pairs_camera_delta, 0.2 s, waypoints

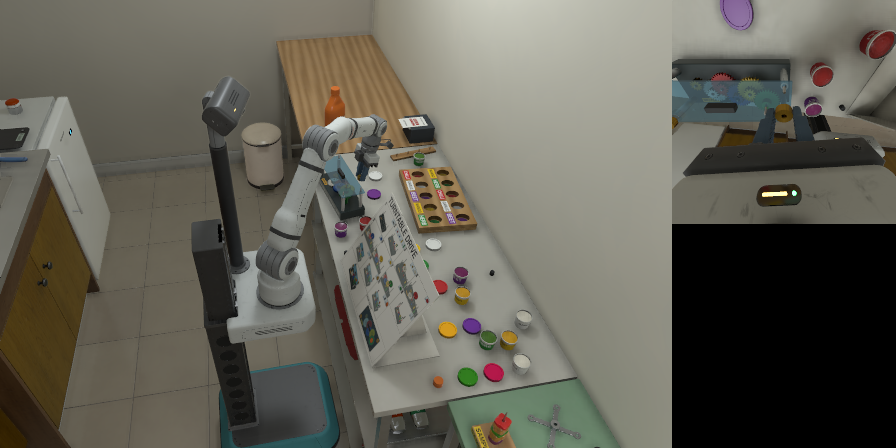R 99 -192 2089, -22 78 58, 44 61 -66, 25. Base. Camera 1462, 1 -74 -67

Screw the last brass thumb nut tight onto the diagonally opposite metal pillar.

position x=+1 y=+5 z=+5 grip=-4 | base forward=+0 left=+0 turn_left=+0.0
